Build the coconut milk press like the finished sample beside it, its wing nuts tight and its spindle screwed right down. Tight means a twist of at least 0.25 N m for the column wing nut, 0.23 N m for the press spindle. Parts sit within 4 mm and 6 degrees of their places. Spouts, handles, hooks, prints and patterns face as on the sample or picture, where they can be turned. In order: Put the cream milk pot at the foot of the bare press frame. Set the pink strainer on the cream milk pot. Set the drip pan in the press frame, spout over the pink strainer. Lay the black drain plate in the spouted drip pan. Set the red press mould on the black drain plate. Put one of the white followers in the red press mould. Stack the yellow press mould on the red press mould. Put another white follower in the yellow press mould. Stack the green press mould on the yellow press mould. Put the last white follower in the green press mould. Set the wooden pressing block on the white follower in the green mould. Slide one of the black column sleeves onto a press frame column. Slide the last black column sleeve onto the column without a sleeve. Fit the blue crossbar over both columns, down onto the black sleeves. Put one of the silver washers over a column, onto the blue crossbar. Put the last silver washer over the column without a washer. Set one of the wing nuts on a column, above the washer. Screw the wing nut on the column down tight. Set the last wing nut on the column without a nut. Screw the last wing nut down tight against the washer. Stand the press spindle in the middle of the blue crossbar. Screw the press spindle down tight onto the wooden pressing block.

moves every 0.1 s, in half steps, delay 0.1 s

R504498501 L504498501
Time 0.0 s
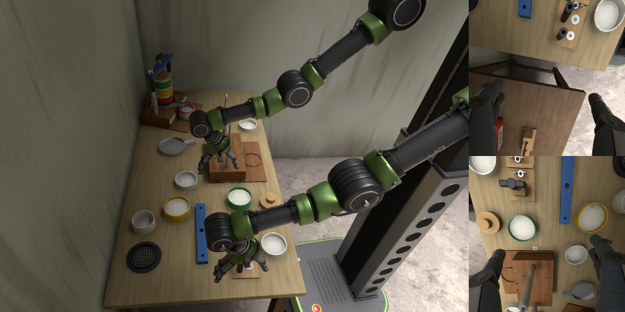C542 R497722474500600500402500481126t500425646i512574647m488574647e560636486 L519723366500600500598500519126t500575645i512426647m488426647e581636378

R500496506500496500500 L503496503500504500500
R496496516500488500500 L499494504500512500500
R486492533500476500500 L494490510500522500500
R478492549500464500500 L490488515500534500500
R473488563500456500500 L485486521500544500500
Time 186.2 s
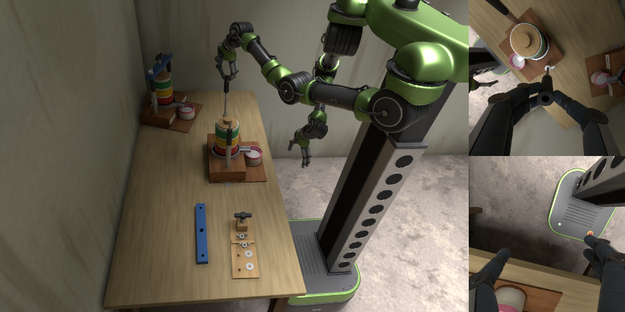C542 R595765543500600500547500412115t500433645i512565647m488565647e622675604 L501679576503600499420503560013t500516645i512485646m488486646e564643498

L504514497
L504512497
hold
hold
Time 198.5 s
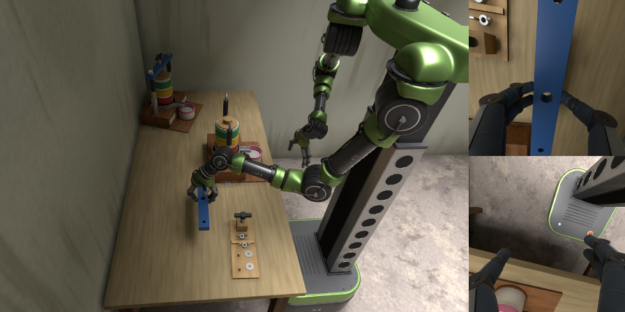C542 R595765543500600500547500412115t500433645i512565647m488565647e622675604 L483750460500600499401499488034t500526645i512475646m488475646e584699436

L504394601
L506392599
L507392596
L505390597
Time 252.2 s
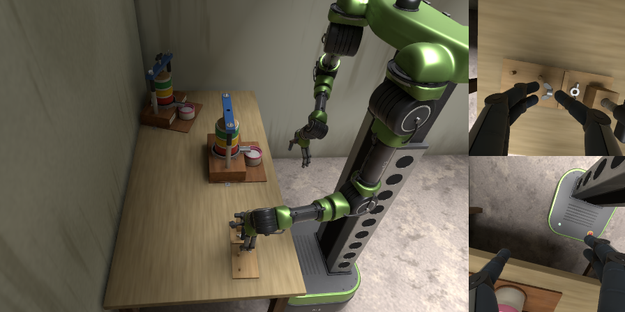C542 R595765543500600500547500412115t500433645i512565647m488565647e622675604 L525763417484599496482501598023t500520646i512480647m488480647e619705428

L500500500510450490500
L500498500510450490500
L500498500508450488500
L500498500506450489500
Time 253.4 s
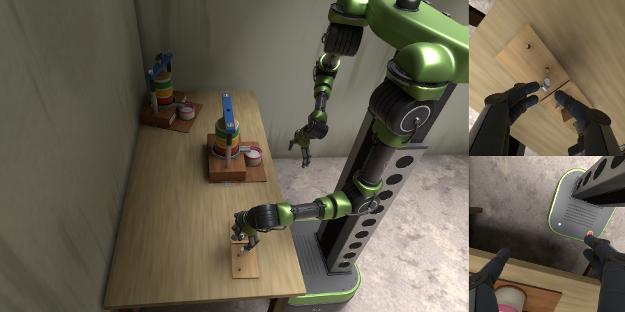C542 R595765543500600500547500412115t500433645i512565647m488565647e622675604 L525763417500600500425500566023t500520646i512480647m488480647e621705428

hold
L502500498500508502500t500497500i500503500m500503500
L502500498499516504500t500496499i500503499m500503499
L502500498499528506500t500498500i500503500m500503500
L502500498497538509500t500497499i500503499m500503499
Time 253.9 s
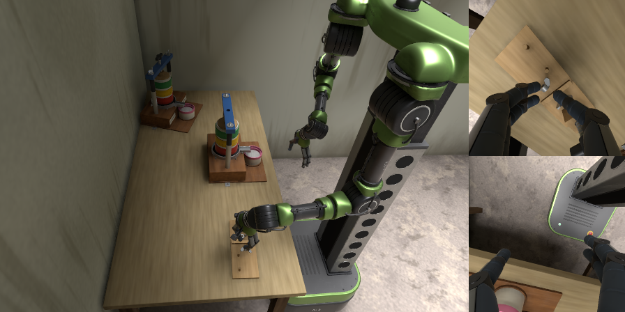C542 R595765543500600500547500412115t500433645i512565647m488565647e622675604 L525763417499600500428499569018t500518645i512482646m488482647e621705428

L502500498497546509500t500501500i500499500m500499500
L502498498496550511500t500500501i500500501m500501500
L502498498496550511500i500500501
L502498500494550511500
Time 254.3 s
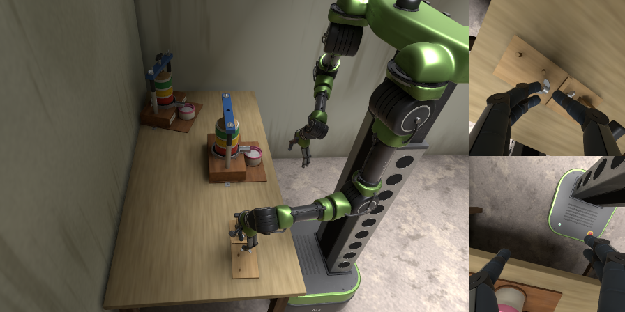C542 R595765543500600500547500412115t500433645i512565647m488565647e622675604 L525763417494600499447498585018t500518646i512483647m488483646e620705428

L504500499494550509500
L504500499492550510500t500500499
L504500497492550510500m500499500
L502498498490550510500
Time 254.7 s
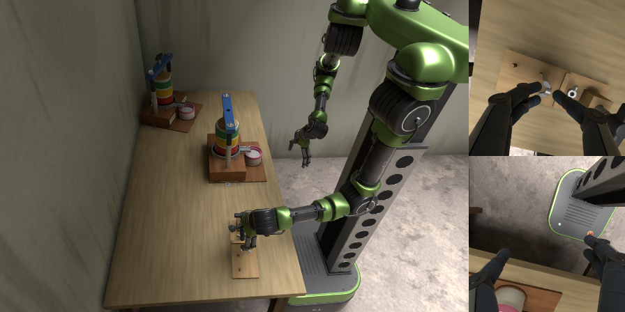C542 R595765543500600500547500412115t500433645i512565647m488565647e622675604 L525763417488599498473499596016t500517646i512484647m488484646e619705428

L502498498490550510500
L504498499490550510500
L504498499490550510500
L504498499488550510500
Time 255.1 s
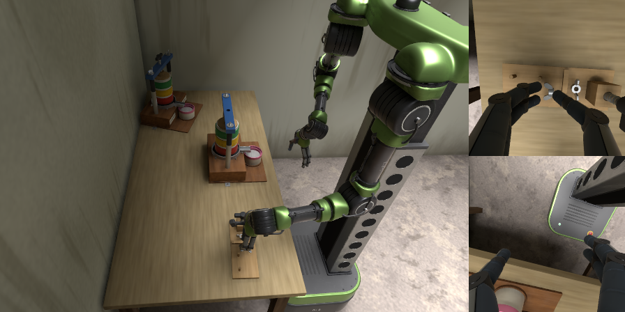C542 R595765543500600500547500412115t500433645i512565647m488565647e622675604 L525763417481598496500504600017t500517645i512484647m488483647e618705427

L502498500486550511500
L502498500486548511500
L504498499484548511500
L504498499484548511500
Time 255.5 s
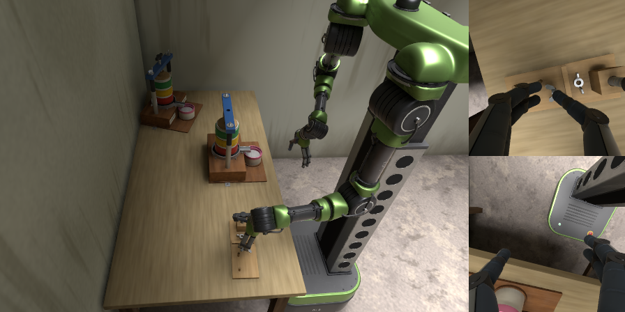C542 R595765543500600500547500412115t500433645i512565647m488565647e622675604 L525763417474596495526512596017t500517645i512484647m488483647e618705427

L504498499481548509500
L504498499481548509500
L504498499479546510500
L506498499479544510500
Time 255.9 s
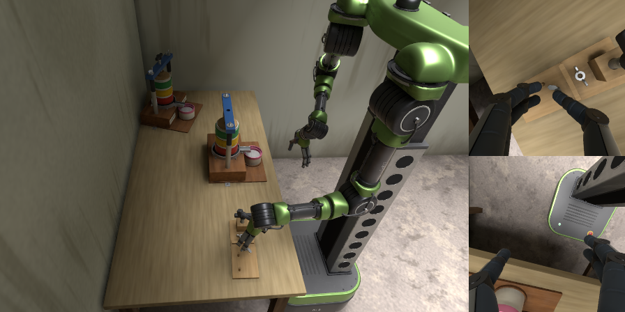C542 R595765543500600500547500412115t500433645i512565647m488565647e622675604 L525763416467594493550524584017t500517645i512484647m488483647e619705427

L504498499479544510500
L504498499479544510500
L504498499479544510500
L504500499477542508500
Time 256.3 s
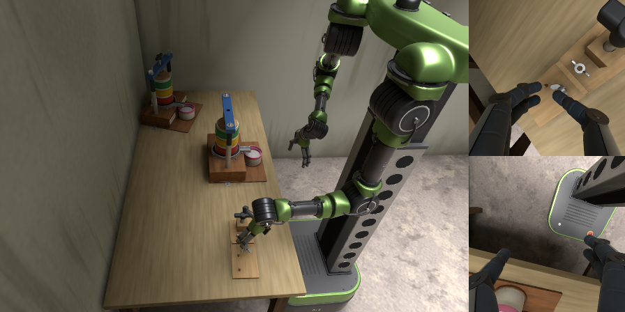C542 R595765543500600500547500412115t500433645i512565647m488565647e622675604 L526762416460591492567536566017t500517645i512484647m488483647e621705428

L504500499477542506500
L504500501476542504500
L504500499478544504500
L502500500478544502500
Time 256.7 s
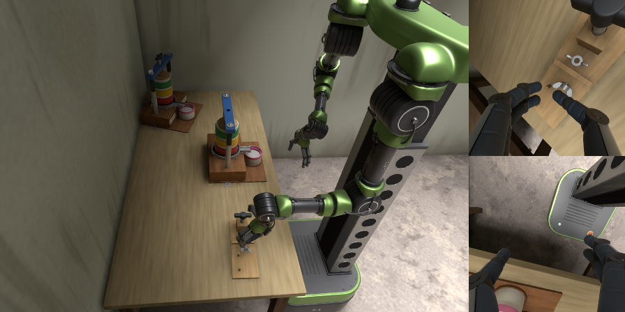C542 R595765543500600500547500412115t500433645i512565647m488565647e622675604 L526762416454588491578545543017t500517645i512484647m488483647e623705428

L502500500478544500500
L502500500478542500500
L502500500479542498500
L502502500479542498500
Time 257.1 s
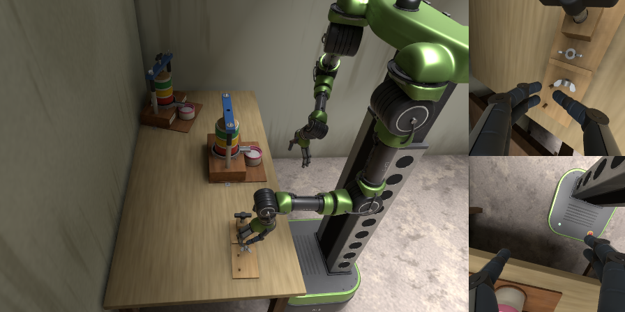C542 R595765543500600500547500412115t500433645i512565647m488565647e622675604 L526762417452587491585549518017t500517645i512484647m488483647e624705428

L502502500479544496500
L502502500481544493500
L502502500481544493500
L500502500482544491500
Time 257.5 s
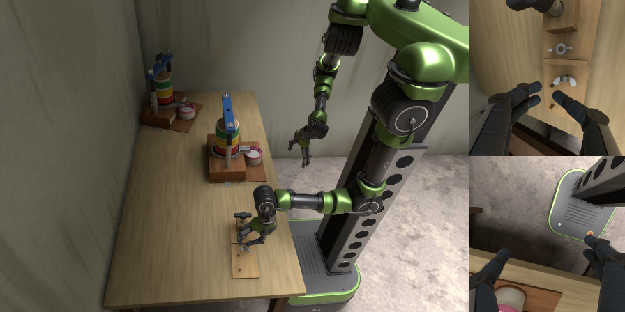C542 R595765543500600500547500412115t500433645i512565647m488565647e622675604 L526763417452588493588547491017t500517645i512484647m488483647e624705428

L500502500482542491500
L500502500482542489500
L500502502481542487500
L502502502483544485500
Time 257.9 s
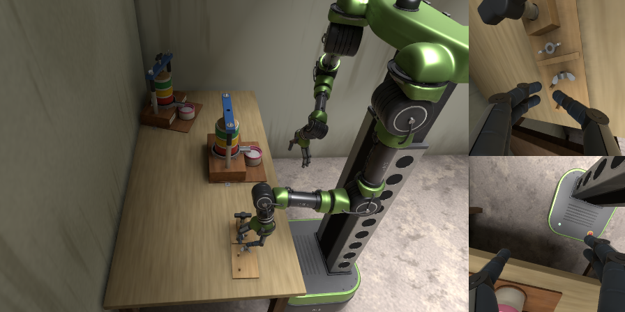C542 R595765543500600500547500412115t500433645i512565647m488565647e622675604 L526763417455589496585541466017t500517645i512484647m488483647e623705427

L502502502483544485500
L502502502485544484500
L502502502485544482500
L500500502485544482500
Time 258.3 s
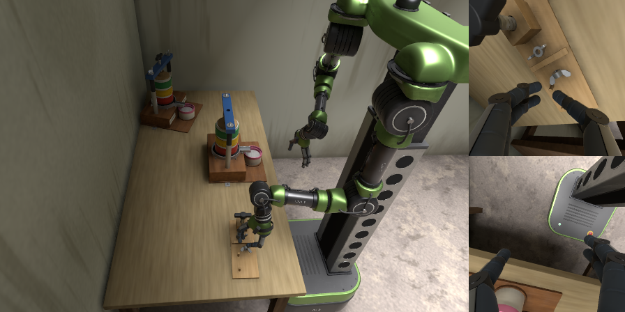C542 R595765543500600500547500412115t500433645i512565647m488565647e622675604 L527764417462593497576529443017t500517645i512484647m488483647e621705427

L502500502487546482500
L502500502487546482500
L502500502488546480500
L500500502488546480500
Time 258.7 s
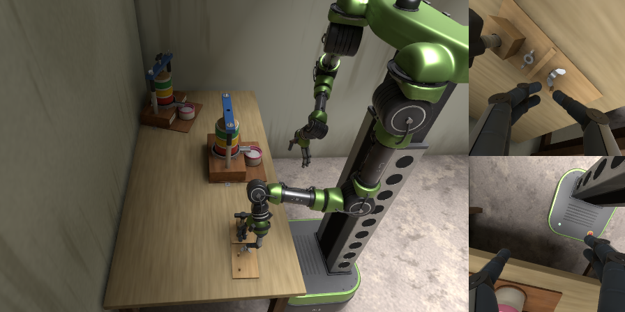C542 R595765543500600500547500412115t500433645i512565647m488565647e622675604 L527764418472596499562517423017t500517645i512484647m488483647e618705427

L500500502490546479500
L502500502492546479500
L503500504494548479500
L503500504494548479500
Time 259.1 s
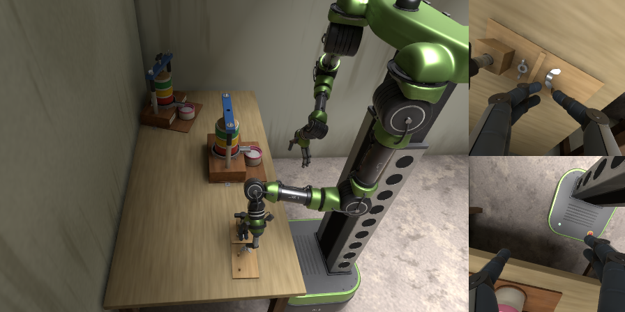C542 R595765543500600500547500412115t500433645i512565647m488565647e622675604 L527764418483599499541507409017t500517645i512484647m488483647e616705427

L502500502494546479500
L502500502496544478500
L502500502499538482500
L502500502499530486500
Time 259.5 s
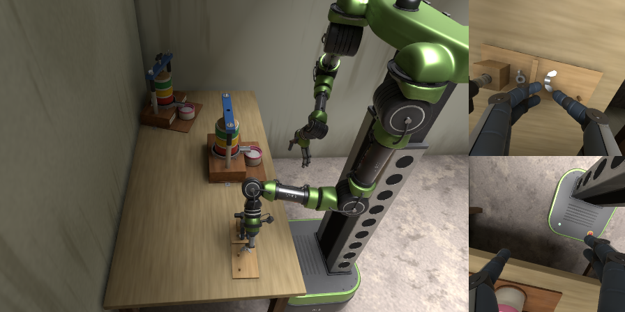C542 R595765543500600500547500412115t500433645i512565647m488565647e622675604 L528764419495600500517500402017t500517645i512484647m488483647e614705427

hold
L502500500499510496500
hold
hold
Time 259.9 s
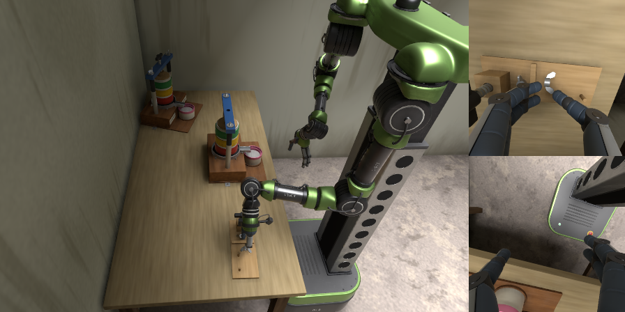C542 R595765543500600500547500412115t500433645i512565647m488565647e622675604 L528764419500600500507500400017t500517645i512484647m488483647e613705428

hold
L502512500
L502526500502498500500
L502542500
L502550500
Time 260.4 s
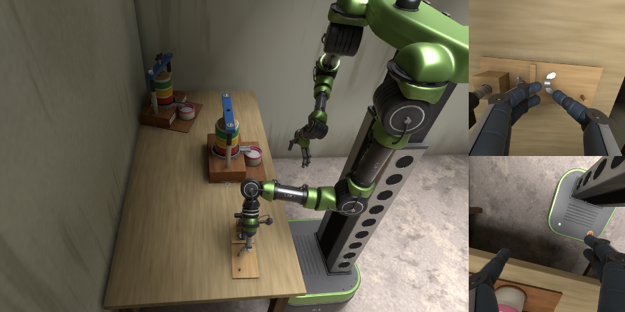C542 R595765543500600500547500412115t500433645i512565647m488565647e622675604 L528766419500600500506500400017t500517645i512484647m488483647e613705428

L502548500
L502542500
L500532500
L500524500
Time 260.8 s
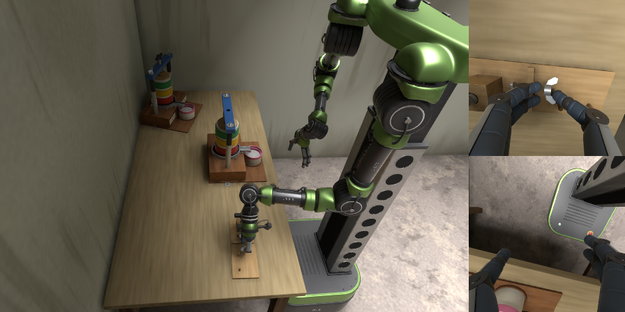C542 R595765543500600500547500412115t500433645i512565647m488565647e622675604 L528774419500600500507500400017t500517645i512484647m488483647e612705428

L502514500
hold
hold
L502502500
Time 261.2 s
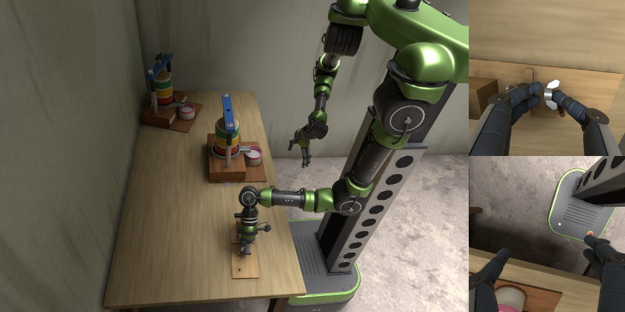C542 R595765543500600500547500412115t500433645i512565647m488565647e622675604 L528776419500600500507500400016t500517645i512484647m488484646e611705428

Li500499499
hold
Lt500496500i500505500m500504500
Li500504500
Lt500496500
Lt500496500i500505500m500504500
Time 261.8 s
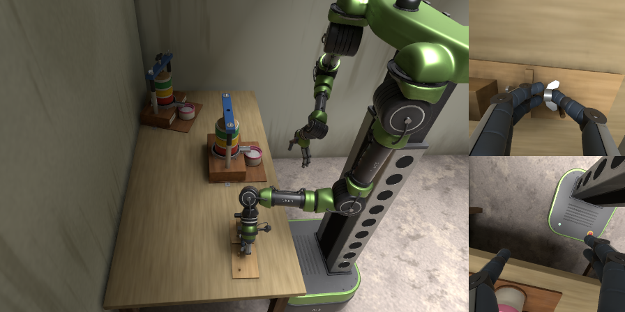C542 R595765543500600500547500412115t500433645i512565647m488565647e622675604 L528777420500600500507500400010t500514645i512488646m488487646e611705428

Lt500496500m500504500
Lt500501500i500499500m500504500
Lt500498499i500501499m500501499
Lt500495498i500504498m500502499
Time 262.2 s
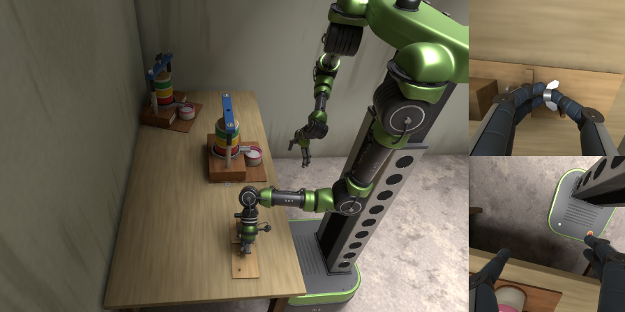C542 R595765543500600500547500412115t500433645i512565647m488565647e622675604 L528777420500600500507500400008t500514646i512488647m488489647e611705428

Lt500491497i500507498m500504498
Lt500494498i500505499m500503499
Lt500496499
hold
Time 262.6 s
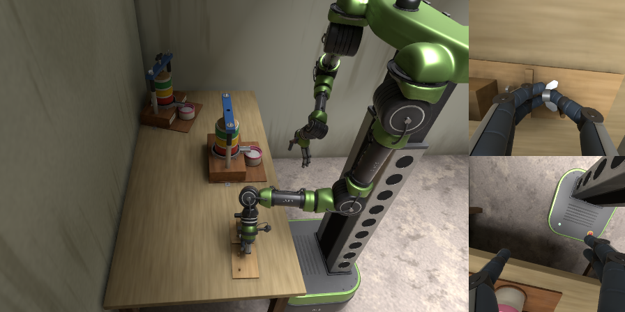C542 R595765543500600500547500412115t500433645i512565647m488565647e622675604 L528777420500600500507500400005t500511645i512489647m488489646e611705428

L504496497i500505498
L505490495t500496498
L510488490
L513488481
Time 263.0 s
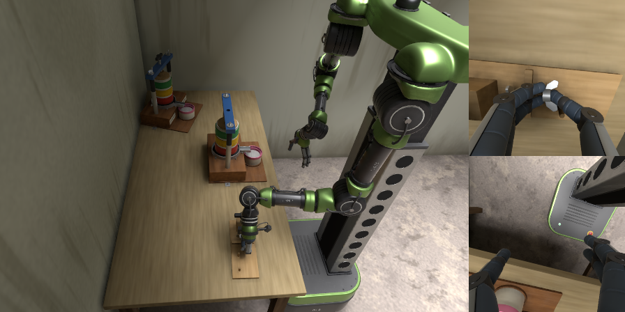C542 R595765543500600500547500412115t500433645i512565647m488565647e622675604 L529776419500600500507500400005t500512645i512489647m488489646e611705428

L515494473
L516498467
L515504469
L510508476
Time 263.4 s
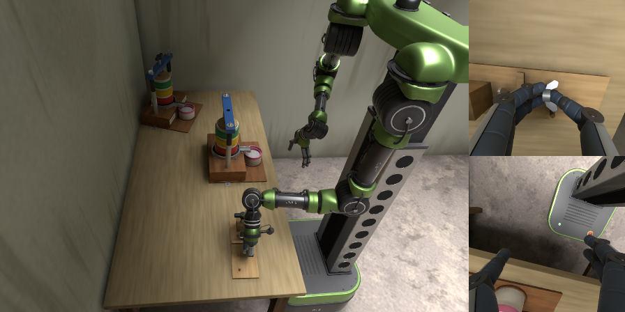C542 R595765543500600500547500412115t500433645i512565647m488565647e622675604 L531775415500600501507501400005t500512645i512489647m488489646e614705427

L505512485
hold
hold
L502500498
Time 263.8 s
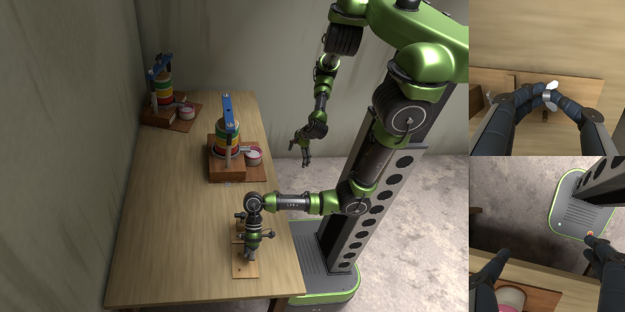C542 R595765543500600500547500412115t500433645i512565647m488565647e622675604 L532777413500600500507500400005t500512645i512489647m488489646e615705427

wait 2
Lt500498499i500502499m500502499
Lt500499500i500501500m500501500
Lt500501500i500498500m500498500
Lt500503500i500497500m500497500
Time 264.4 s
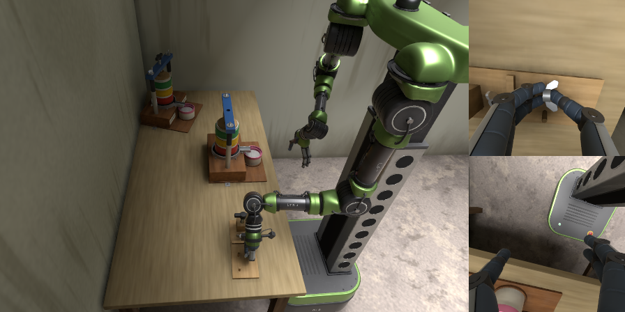C542 R595765543500600500547500412115t500433645i512565647m488565647e622675604 L532777413500600500507500400006t500512645i512489647m488489646e615705427

Lt500504500i500496500m500495500
Lt500507500i500493500m500493500
hold
hold
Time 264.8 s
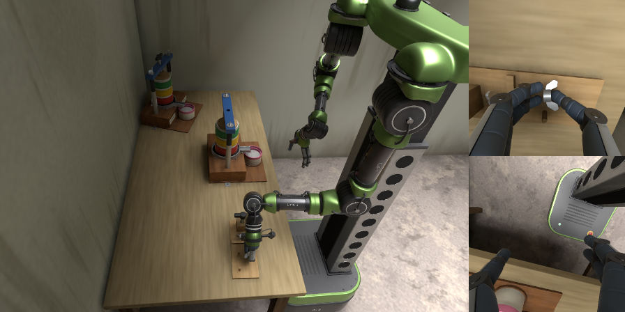C542 R595765543500600500547500412115t500433645i512565647m488565647e622675604 L532777413500600500507500400015t500516645i512485647m488485646e615705427

hold
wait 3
L502492500
L502480500
L501470504
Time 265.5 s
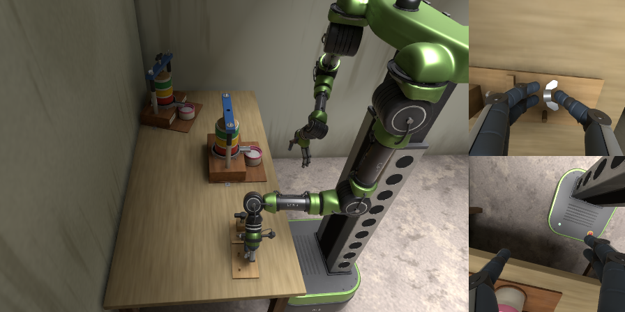C542 R595765543500600500547500412115t500433645i512565647m488565647e622675604 L532777413500600500507500400022t500520645i512481647m488481646e615705427

L500464510
L500468520
L499480529
L499490529
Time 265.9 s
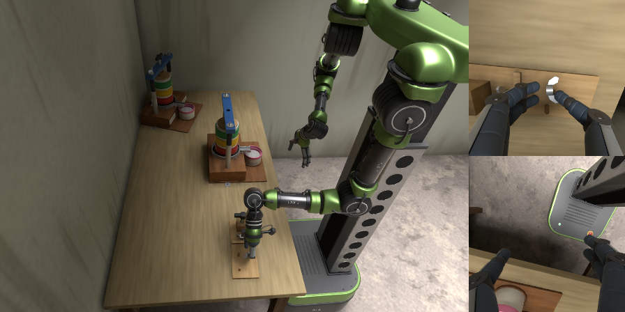C542 R595765543500600500547500412115t500433645i512565647m488565647e622675604 L531772414500600500507500400022t500520645i512481647m488481646e616705427

hold
hold
L500500502
hold
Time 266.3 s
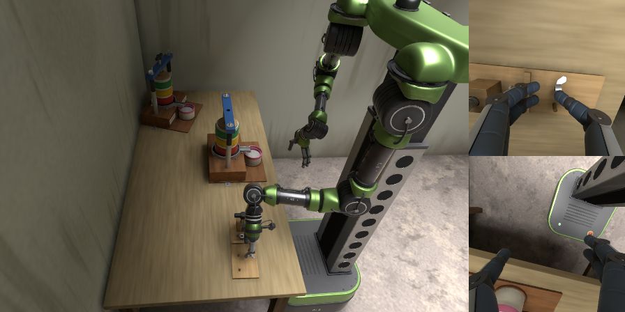C542 R595765543500600500547500412115t500433645i512565647m488565647e622675604 L531770418500600500507500400022t500520645i512481647m488481646e615705427

hold
L500504500
L498508498
L498512498
L498512498
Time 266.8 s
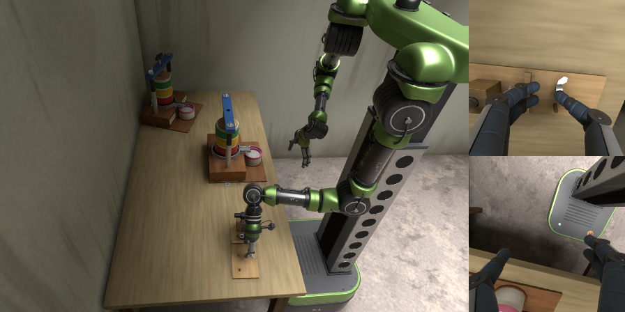C542 R595765543500600500547500412115t500433645i512565647m488565647e622675604 L531771418500600500507500400022t500520645i512481647m488481646e615705427

hold
hold
L500502502
L499502506t500501501
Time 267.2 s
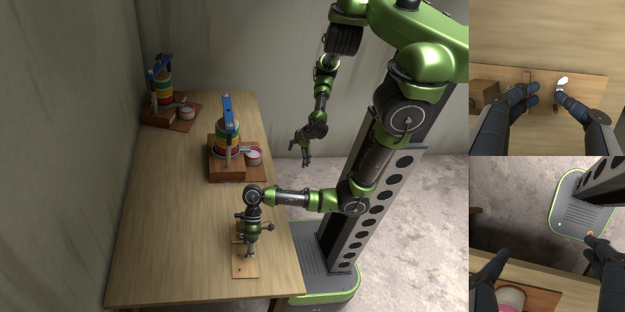C542 R595765543500600500547500412115t500433645i512565647m488565647e622675604 L531772418500600500507500400022t500520645i512481647m488481646e614705427

L498502511500502500500
L499504514
L497506517
L497506517500500502500
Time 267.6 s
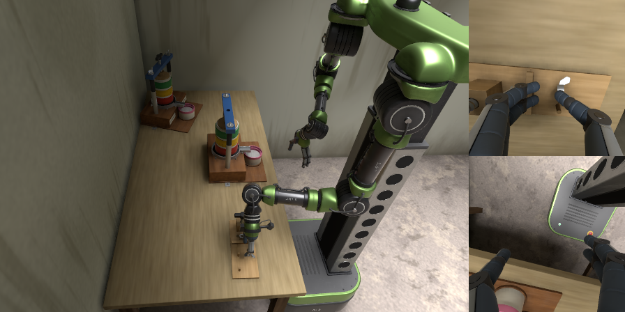C542 R595765543500600500547500412115t500433645i512565647m488565647e622675604 L530772419500600500506500400023t500520645i512481647m488481646e614705427

L499508514
L498508513t500502501
L498510513
L500508512t500502501
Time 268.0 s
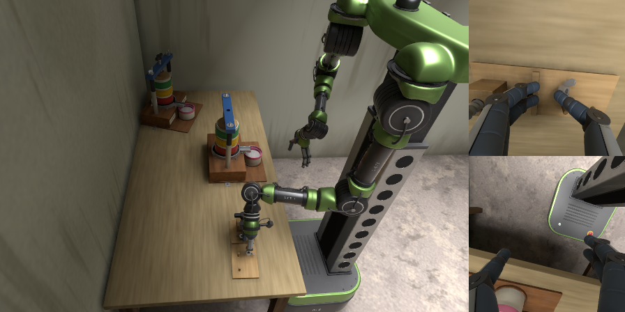C542 R595765543500600500547500412115t500433645i512565647m488565647e622675604 L530773422500600500507500400022t500520646i512481647m488481646e613705428

L500496510t500502500
L501480506
L500464500
L503456491500498500500t500499500
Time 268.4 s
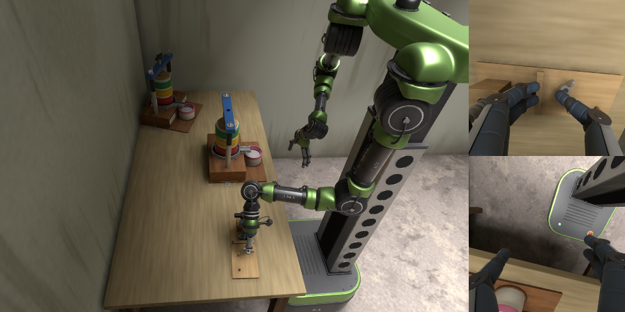C542 R595765543500600500547500412115t500433645i512565647m488565647e622675604 L529772424499600500507500400024t500522646i512481647m488481646e613705428

L504456477500494500500
L506462464500490500500
L507470458500490500500
L505476460500490500500
